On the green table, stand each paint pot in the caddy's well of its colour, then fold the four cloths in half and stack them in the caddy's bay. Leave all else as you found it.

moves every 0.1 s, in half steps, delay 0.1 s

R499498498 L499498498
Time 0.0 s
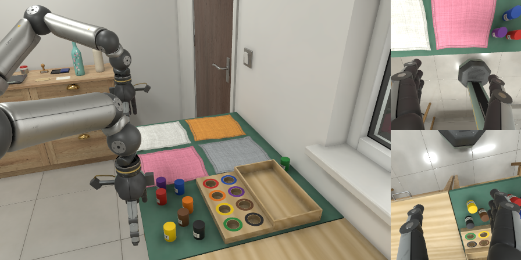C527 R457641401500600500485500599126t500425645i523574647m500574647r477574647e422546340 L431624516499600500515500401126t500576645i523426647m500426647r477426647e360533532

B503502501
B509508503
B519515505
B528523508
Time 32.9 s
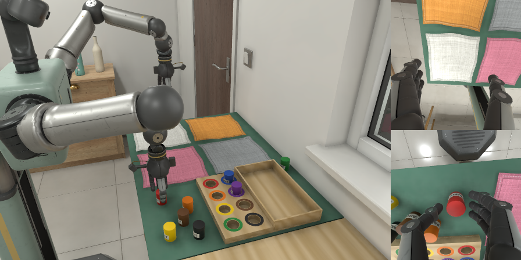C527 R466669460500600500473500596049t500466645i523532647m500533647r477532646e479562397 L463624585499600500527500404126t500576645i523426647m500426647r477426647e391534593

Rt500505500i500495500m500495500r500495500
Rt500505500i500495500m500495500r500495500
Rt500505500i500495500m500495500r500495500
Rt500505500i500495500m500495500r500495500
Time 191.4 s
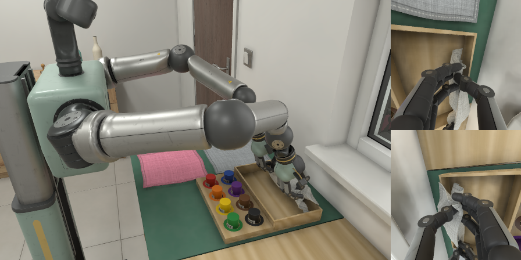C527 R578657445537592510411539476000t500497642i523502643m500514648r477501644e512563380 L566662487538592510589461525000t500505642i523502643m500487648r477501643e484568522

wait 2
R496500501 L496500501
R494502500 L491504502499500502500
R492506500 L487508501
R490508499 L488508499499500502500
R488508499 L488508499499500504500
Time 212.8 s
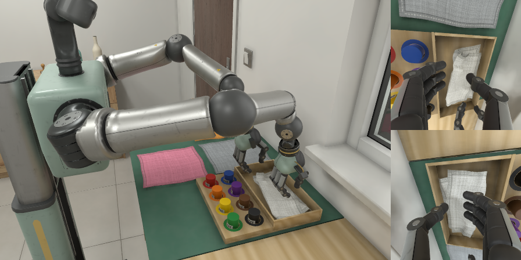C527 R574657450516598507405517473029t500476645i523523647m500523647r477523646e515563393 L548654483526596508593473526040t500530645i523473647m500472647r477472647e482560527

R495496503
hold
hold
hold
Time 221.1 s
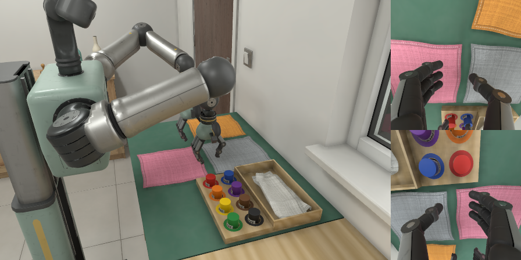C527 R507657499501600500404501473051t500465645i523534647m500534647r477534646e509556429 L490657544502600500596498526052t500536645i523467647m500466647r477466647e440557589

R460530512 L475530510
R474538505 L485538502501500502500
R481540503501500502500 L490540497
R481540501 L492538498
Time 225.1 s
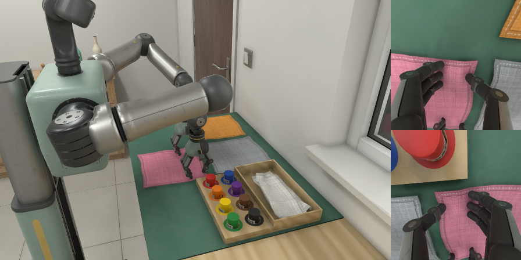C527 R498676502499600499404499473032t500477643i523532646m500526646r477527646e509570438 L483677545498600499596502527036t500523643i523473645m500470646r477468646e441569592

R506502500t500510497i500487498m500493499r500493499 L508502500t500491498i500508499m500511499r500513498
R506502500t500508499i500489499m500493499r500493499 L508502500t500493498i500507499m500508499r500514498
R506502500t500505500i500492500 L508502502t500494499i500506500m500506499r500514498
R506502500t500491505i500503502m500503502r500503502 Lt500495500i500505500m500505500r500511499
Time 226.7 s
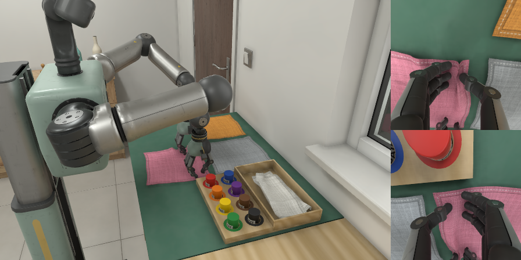C527 R500676502499600499404498473022t500483644i523519646m500524647r477519646e509570438 L486676546498600499596502527014t500515644i523483646m500484646r477479647e442569591

R502488499t500494501m500496500 L506504502t500489496i500507498m500506499r500511498
R498488499i500501500m500501500r500501500 L506506502t500490496i500507498m500506499r500513497
R496492499t500496500i500503500m500505500r500503500 L508506502t500492497m500505499r500514497
R497496497t500499500i500502500m500503500r500502500 L510506503t500494498i500504499m500504499r500515497
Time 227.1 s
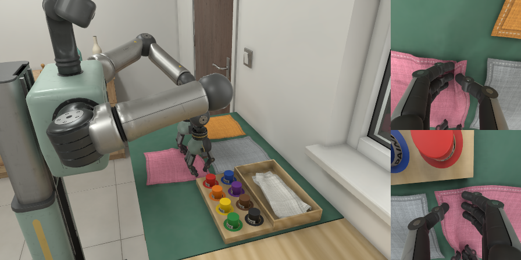C527 R500674502499600499404499474024t500477645i523520646m500519646r477520646e509569438 L487676546498600498596502527001t500507641i523489644m500489645r477480647e442569591

Rt500497500i500504500m500505500r500504500
R497500497t500499500i500502500m500502500r500502500 L506504500i500503499m500505498
Rt500496500i500505500m500505500r500505500 L508506500t500495498i500503500m500506498r500512497
R497500497t500499500i500501500m500501500r500501500
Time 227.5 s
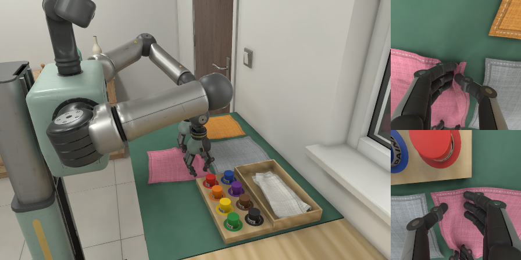C527 R500674502499600499404499474031t500475645i523524646m500523647r477524646e509569437 L488677546498600499596502527000t500506641i523492644m500488645r477484646e442569591

Rt500496500i500504500m500504500r500504500 Lt500494498
Rt500493500i500506500m500507500r500506500 Lm500507498r500511497
Ri500507500r500507500
Li500502499
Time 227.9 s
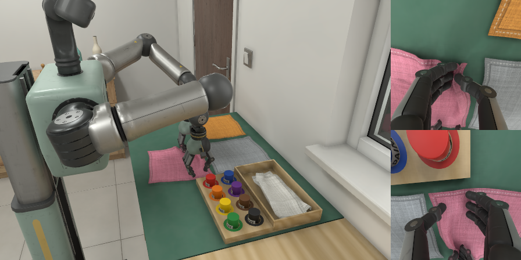C527 R499674502499600499404499474041t500470645i523529647m500529647r477529647e509569437 L488677547498600499596502527000t500506641i523493644m500488646r477484646e443569591

Ri500502500r500502500 Lt500494497m500508498r500511497
hold
Rt500497500i500502500m500502500r500502500
L502504501i500502500r500505499
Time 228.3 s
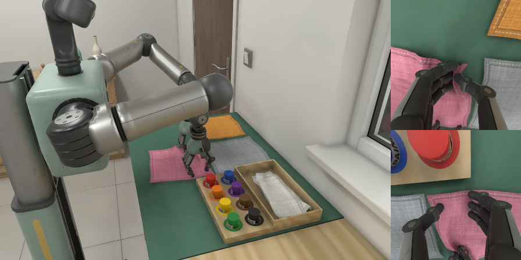C527 R499674502499600499404499474047t500467645i523532647m500532647r477532647e509569437 L488677547498600499596502527000t500505641i523494644m500487646r477493644e443569591

Lt500494498m500510498
hold
R498504499 Li500503499r500502500
R498508499 Lt500493497m500511497
R501508498 Li500503499
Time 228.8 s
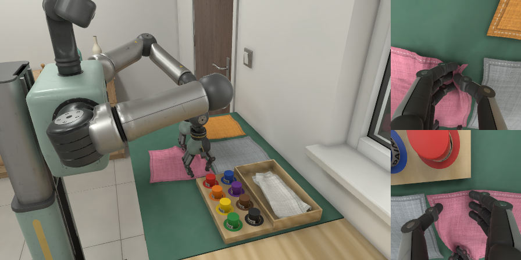C527 R499675502499600499404499474051t500465645i523534647m500533647r477533647e509569437 L488676547498600499596502527000t500504641i523494644m500487646r477495644e443569590

R501508498 Lm500512497
R501506498 Lr500502500
R499504498
R499506498 Li500502499r500502499
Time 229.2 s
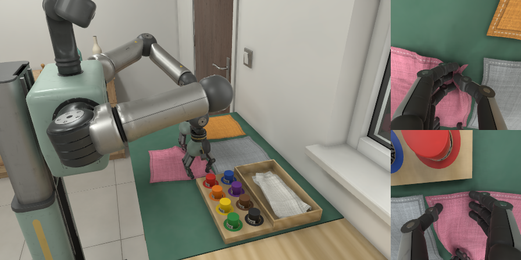C527 R500676502499600499404499473051t500464645i523534646m500533647r477534647e509570438 L488676547498600499596502527000t500504641i523496644m500487647r477497644e443569590

Rm500501500
Lt500492496
Ri500501500 Li500502500
Rt500500499r500501500
hold
Li500502499
R499502498501500496500
R499498498503500490500t500499501i500502501m500502501r500502501
R499496498505500489500t500497501i500504501m500504501r500504501e498490501
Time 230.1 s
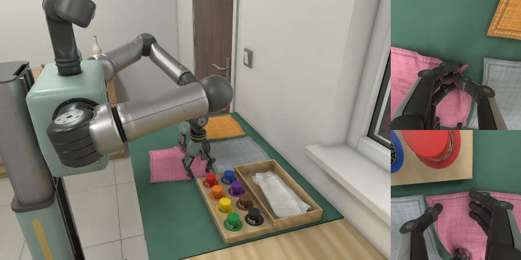C527 R500676502501600500404501473052t500464644i523534646m500534646r477534646e509570438 L488676547498600499596502527000t500504641i523497644m500486647r477497644e443569590

R502498499t500499501i500502501m500503501r500502501
R502500499501500498500t500497500i500505500m500506500r500506500
R504502501t500500499i500503500m500503500r500502500
R504502501t500497500i500506500m500506500r500505500
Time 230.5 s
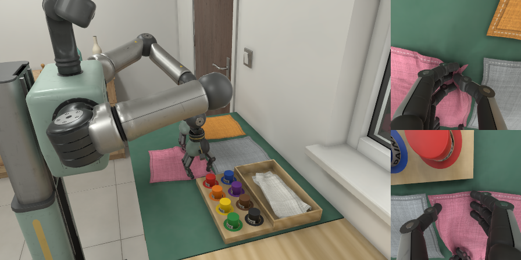C527 R500676502505600501404505473057t500462645i523537647m500537647r477537647e509569438 L488676547498600499596502527000t500504641i523497644m500486647r477497644e443569590

R504502499t500495500i500507500m500508499r500506499
Ri500507500r500506499
Rr500505499
R498502499499500504500i500505500m500501500r500501500
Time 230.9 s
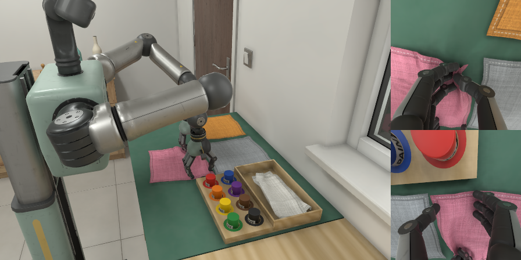C527 R501676502505600501404505473068t500458645i523541647m500544646r477543646e509569438 L488676547498600499596502527000t500504641i523497644m500486647r477497644e443569590

R498504499497500510500m500498500r500498500
R500504500497500510500m500496500
R501504498i500503500r500497500
R499504498
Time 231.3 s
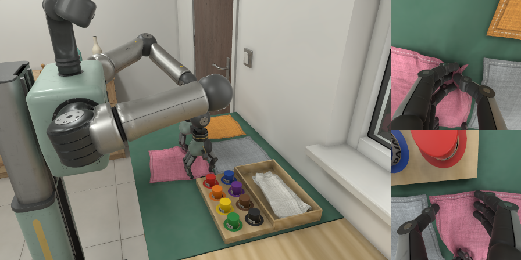C527 R501676503499600499404499473067t500458645i523544647m500542646r477542646e509570438 L488676547498600499596502527000t500504641i523497644m500486647r477497644e443569590

Rt500501500r500499500
R501504498t500502500i500497500m500498500r500498500
R502504499t500503500i500498500
R504504499t500510499i500494500m500495500r500495500
R504504499t500516498i500491500m500492500r500491500
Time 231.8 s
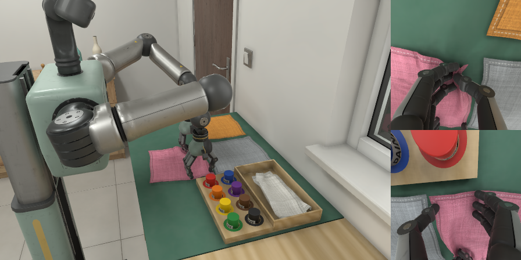C527 R501676503500600499404500473065t500458645i523544646m500540646r477541646e509570438 L488676547498600499596502527000t500504641i523497644m500486647r477497644e443569590

R504504499t500518497i500489499m500491499r500490499
R504504499t500517497i500488499m500491499r500490499
R504504499t500514497i500487499m500491499r500490499
R506504500t500507499m500493500
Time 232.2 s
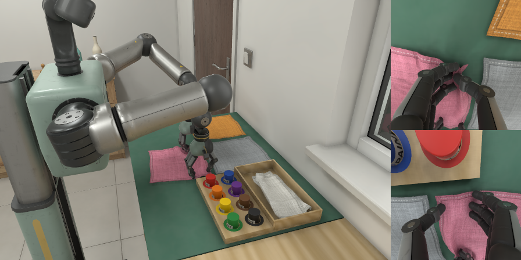C527 R502677503499600499404499473041t500473643i523539646m500532645r477533646e509570438 L488676547498600499596502527000t500504641i523497644m500486647r477497644e443569590

R508502500t500503500i500490500r500493500
R510502501t500499502i500491500
Rt500498502r500497500
R508504500t500492503i500498500m500502501r500501501
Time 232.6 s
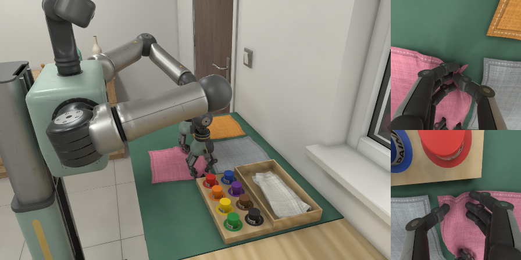C527 R503677503498600499404498473029t500479642i523534646m500526645r477526646e509570438 L488676547498600499596502527000t500504641i523497644m500486647r477497644e443569590

R508504500i500492500m500501501
R510504501i500489500m500501501
Rt500495501i500488500
Rt500495502i500488500
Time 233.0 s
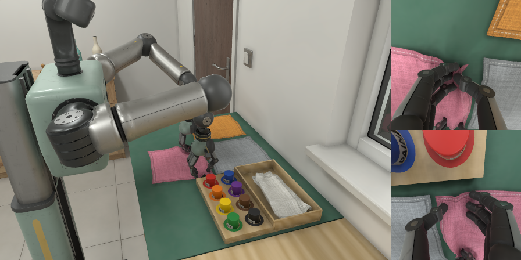C527 R504676503498600499404498473036t500474644i523533647m500528646r477528647e509570439 L488676547499600499596502527000t500504641i523497644m500487647r477497644e443569590

Rt500495501i500488499
Rt500495501i500487499r500499500
Rt500497501i500491499
R508506500t500499500i500496499
Rt500506498i500495498m500497499r500497499
R508506500t500512497i500491498m500493499r500494499
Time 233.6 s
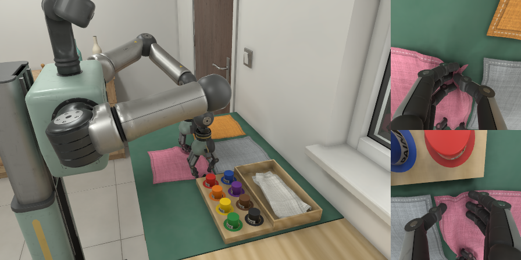C527 R504676503498600499404498473036t500473644i523533647m500527647r477527647e509570439 L488676547499600499596502527000t500504641i523497644m500487647r477497644e443569590

R508506500t500516495i500488498m500491498r500492498
Rr500491498
R508504500t500509497i500492499m500491498r500490498
Rt500506499i500491499m500493499r500492499
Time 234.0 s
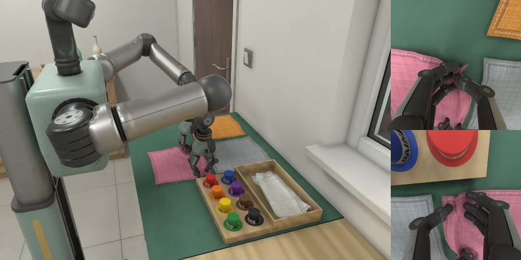C527 R504677503498600499404498473016t500487640i523527646m500521645r477522645e509571439 L488676547498600499596502527000t500504641i523497644m500486647r477497644e443569590

R506504500t500505499m500494499r500494499
R507504498i500491499r500495500
R507504498t500504500i500491499m500496500r500495500
Rt500504500m500496500
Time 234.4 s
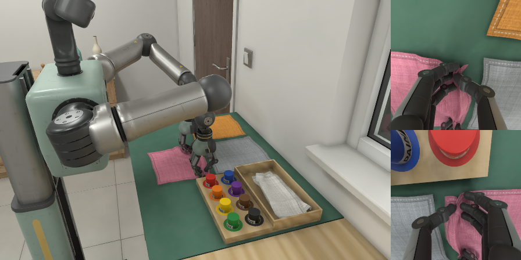C527 R505677504498600499404498473006t500491640i523523645m500515644r477516644e509571439 L488676547498600499596502527000t500504641i523497644m500486647r477497644e443569590

R506504500i500491499r500496500
R508504500t500504499i500491498m500495499r500496499
Rt500504499i500491499r500496500
R507504498t500504499m500494499r500496499
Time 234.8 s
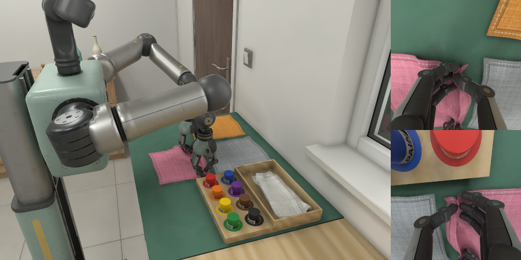C527 R505677504499600499404498473003t500494640i523515645m500515645r477512645e509571439 L488676547498600499596502527000t500504641i523497644m500486647r477497644e443569590

Rt500504499i500495500m500493499
R506504500t500505499i500496499r500496499
Ri500496499m500492498r500496499
Rt500505498i500496499m500491498r500495499
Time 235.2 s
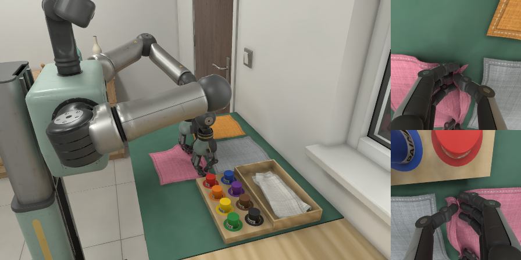C527 R506676504499600499404498473002t500496640i523513645m500515646r477511645e509571439 L488676547499600499596502527000t500504641i523497644m500487647r477497644e443569590

Rt500505498i500496499
Rm500490498
Rt500505498
Rr500495499
Rt500506498i500498500
Rm500489497
Rt500506497i500497499
Ri500497499r500495498
R505504497t500506497m500488497
R505502497 L502502501
R504498499 L502498501502500499500
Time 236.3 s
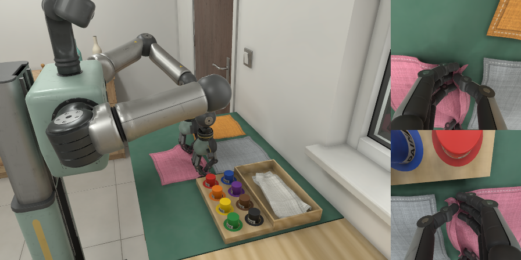C527 R506676504499600499404498473000t500497641i523509644m500515646r477509645e509570439 L488676547498600499596502527000t500504641i523497644m500486647r477497644e443569590

R504492499501500496500t500507497 L502492499
R502486499i500499500r500495499 L502488499501500496500m500513496
R499482496i500499500 L501484498i500501500
R497480497i500498500m500489496 L501478496
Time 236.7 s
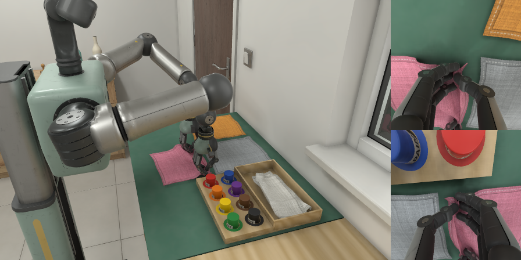C527 R507674504500600499404500473000t500497641i523507644m500513647r477505644e509569438 L489675547500600500596500527000t500504642i523498643m500487647r477497644e442568591

R499474498502502499500t500508496m500488496 L505472497i500501500r500502500
R501472498 L509470498
R501470496500500500500r500498499 L508470500
R501470498i500499500 L508470500t500491496i500501500
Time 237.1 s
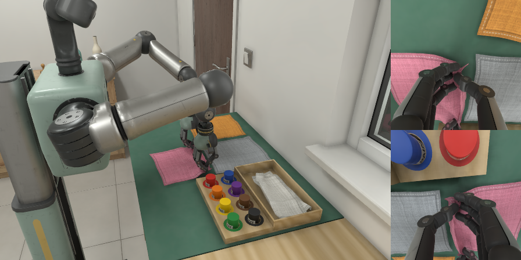C527 R507669504501600501404501474000t500497641i523505644m500513647r477504644e509565437 L491669547500600500596500527000t500504642i523499643m500487647r477498644e441565590

R500470500 L508468500
R501474498 L507472498
R499480496 L505480497m500513495r500502499
R499486498e495488503 L502488499i500501500m500514495
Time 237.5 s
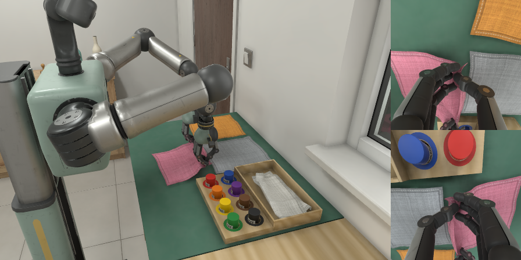C527 R507663504500600500404501474000t500497641i523505644m500513647r477503644e509562436 L493663547500600500596500527000t500504642i523499643m500487648r477498644e441562590

Rr500498500 L501494498t500491495
hold
R499500498
Rm500487496
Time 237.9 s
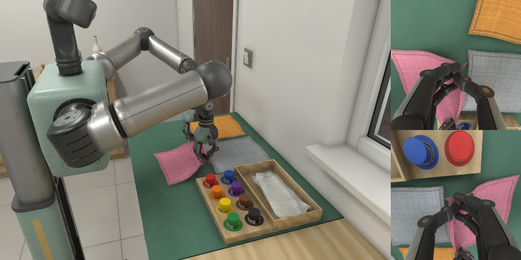C527 R507662504500600500404500474000t500497641i523505644m500513647r477503644e508561436 L493662547500600500596500527000t500504642i523500644m500487648r477498644e441562590

hold
Rt500509496
hold
R499494498i500499500r500498499 L499494498
R499484498m500487495 L499482498
R501468498501500498500 L501468498
R501452498m500486495 L502454499501502498500
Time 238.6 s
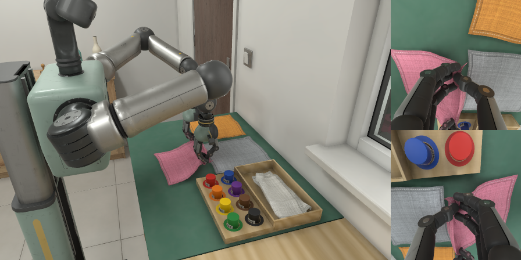C527 R507660504500600500404500474000t500497642i523504644m500513648r477502644e508559435 L493660547500600500596500527000t500504642i523500644m500487648r477498644e440561590

R501444498501500498500 L502442499
R501442498501500498500t500510495 L502440499502500499500e490458491
R502440499501500498500e485460496 L504440499e492444485
R502440499501500498500e478446498 L504440499501500496500e489456489
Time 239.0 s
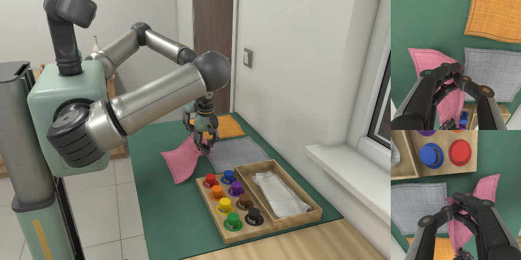C527 R508650504502600501404502474000t500497642i523504644m500513648r477502644e506553434 L494650548502600501596498526000t500504642i523500644m500487648r477498644e438555589

R502440499501500496500i500499500e476448498 L504440499501500496500
R504440499502500494500 L504440499502500494500e484466491
R507440498502500492500r500498500 L507438498502500492500e481456487
R509438496503500490500 L509436496505500491500e480460488
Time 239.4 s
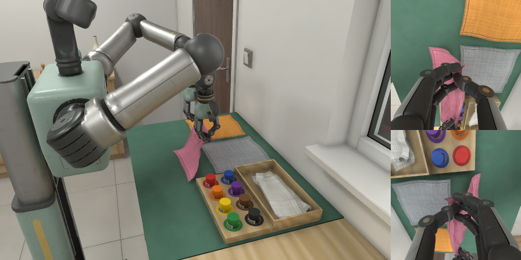C527 R509635505506600502404506473000t500497642i523503644m500513648r477501644e501540432 L496635548506600502596494526000t500504642i523500643m500487648r477498644e433544587

R509438496503500488500e471452492 L507438496505500491500e484472491
R509438496503500488500e467446491 L510440494503500488500e480466488
R513442491503500490500m500485495e475458487 L515442490503500488500e484458481
R526450480503500488500 L524448480503500488500e500464475
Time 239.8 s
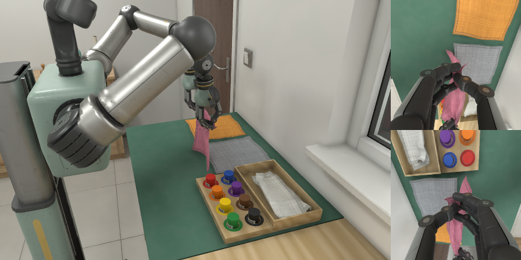C527 R511623505513599503404513474000t500497642i523503644m500513648r477500644e496532430 L498624547513599504596487526000t500504642i523500643m500487648r477498644e429538585

R535456470503500488500 L535454470503500488500
R540460465503500488500 L540458465503500488500
R541460463503500488500i500499500 L541460463503500488500
R539464461503500488500t500511495 L539464461503500488500
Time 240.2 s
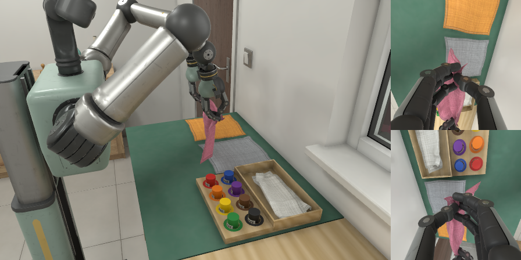C527 R520612498522597506406523474000t500497642i523503644m500513648r477500644e493525421 L507612542522597506594477526000t500504642i523500643m500487648r477498644e432530578

R539470455503500490500 L537472454503500490500
R540482442502500494500r500499499 L538484444502500494500
R541492432501500496500t500511494m500484494r500498499 L542492437501500496500e549484449
R541496430501500496500i500499500 L543498431501500496500e548486445
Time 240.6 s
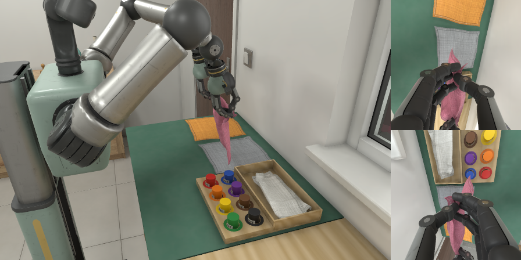C527 R528607490528596507408528474000t500498643i523502644m500514649r477500644e494524412 L514608533527596508592472525000t500504642i523500643m500487648r477498644e437527572

R541496430501500496500 L540498430501500496500
R540496430501500496500e501502442 L537496431502500494500
R539496432501500496500 L539496434
R539494432501500496500 L539498434501500496500
